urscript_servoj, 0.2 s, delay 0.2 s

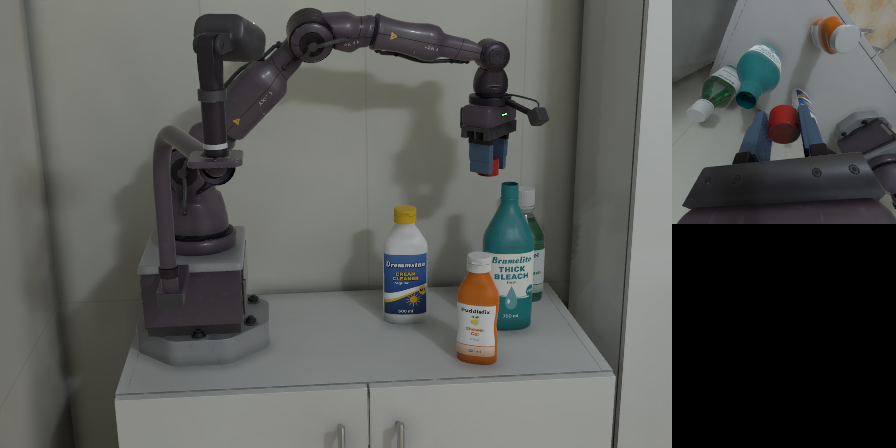R joints 19 39 28 69 -18 77 -131, 495 -26 307, -1 0 -100, -66 -75 0, 35. Camera 148 -1629 716, 5 95 -30, 100 -6 -2
servoj([0.3355, 0.6790, 0.4879, 1.1958, -0.3062, 1.3443, -2.2916])
rq_move(161)

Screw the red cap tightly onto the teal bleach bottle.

servoj([0.2251, 0.8563, 0.5004, 0.9317, -0.3701, 1.4259, -2.4101])
rq_move(188)
